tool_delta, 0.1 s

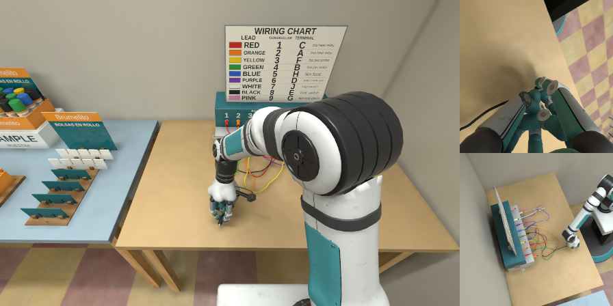R -26 677 373, -7 95 -31, -99 -11 -9, 17, tips 0 25 106, 14 -10 151, 4 13 149, 4 -11 124, 24 9 79. Base. Head 0 45. Camera 1557, 0 71 71, 100 0 0

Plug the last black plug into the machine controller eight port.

R511497476504498493505t500503493i494506497m502494499r508494489l498498513
